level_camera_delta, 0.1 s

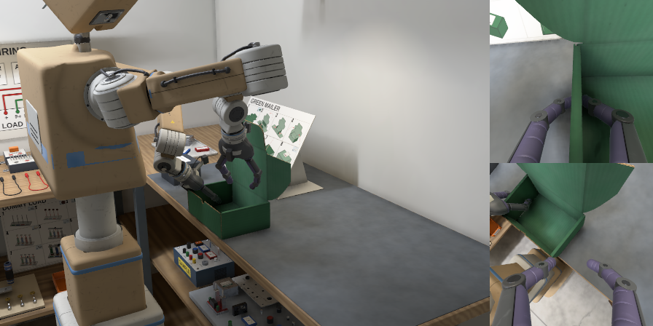R -22 477 1333, 8 92 38, 90 9 -42, 48, tips 0 -33 146, 0 32 146. L -113 633 1623, 57 71 42, 53 7 -84, 4, tips 0 21 145, 0 1 144. Base. Camera 659, -1 30 95, 100 2 0

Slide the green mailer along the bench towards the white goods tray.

R499500502500500500501t500500500i500500500 L499501501500500500496t500483493i500522485 B508542502
